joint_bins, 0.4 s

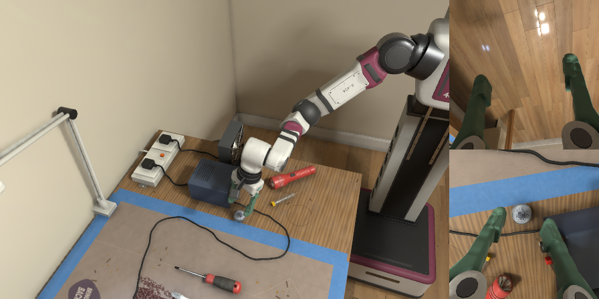R joints 20 47 77 36 -88 -161, 458 -543 828, 20 -18 -96, -41 -91 8, 50. L joints 53 6 63 11 -113 13, 562 212 872, 0 0 -100, 0 100 0, 100. Torso joints 731. Camera 1013 -307 1703, -62 -30 -72, -36 93 -8

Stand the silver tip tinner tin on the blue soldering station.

132 117 104 118 146 117 127 128 128 127 128 128 128 255 128
